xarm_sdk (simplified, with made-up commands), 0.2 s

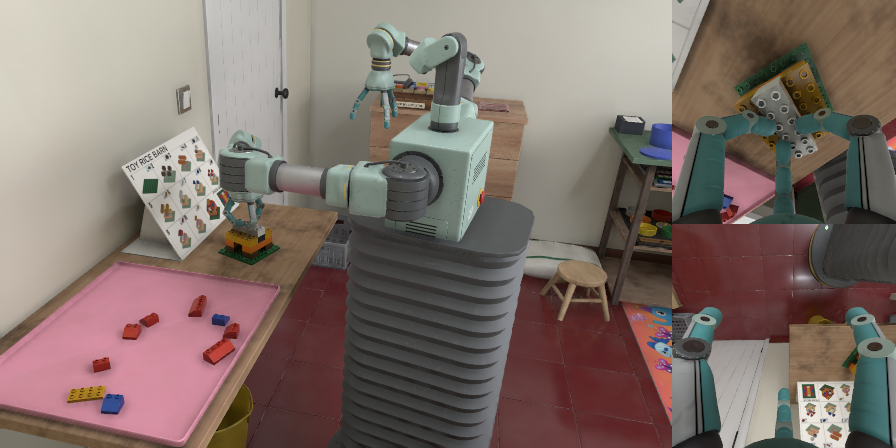R 326 -428 331, 0 0 -100, 35 94 0, 142, tips 0 -82 147, 71 41 147, -71 41 147. L 553 -4 81, 1 -1 -100, -16 -99 0, 23, tips 0 23 131, 15 -10 131, -15 -10 131. Base. Camera -251 1230 777, 36 -83 -42, -91 -41 3
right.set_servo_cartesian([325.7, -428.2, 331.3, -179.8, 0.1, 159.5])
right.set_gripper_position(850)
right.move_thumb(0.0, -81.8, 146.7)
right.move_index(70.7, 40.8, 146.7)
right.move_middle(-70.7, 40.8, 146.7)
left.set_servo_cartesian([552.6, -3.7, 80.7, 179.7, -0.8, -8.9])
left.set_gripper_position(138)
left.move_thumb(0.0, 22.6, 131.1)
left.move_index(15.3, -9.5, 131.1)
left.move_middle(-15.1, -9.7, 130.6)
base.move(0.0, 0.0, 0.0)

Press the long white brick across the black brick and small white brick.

right.set_servo_cartesian([328.1, -428.6, 330.7, -179.8, 0.0, 159.5])
left.set_servo_cartesian([552.8, -3.3, 80.4, 180.1, -0.2, -8.8])
left.set_gripper_position(45)
left.move_thumb(0.0, 21.6, 130.6)
left.move_index(13.8, -8.5, 130.6)
left.move_middle(-13.6, -8.7, 130.1)
base.move(0.0, 0.1, 0.0)
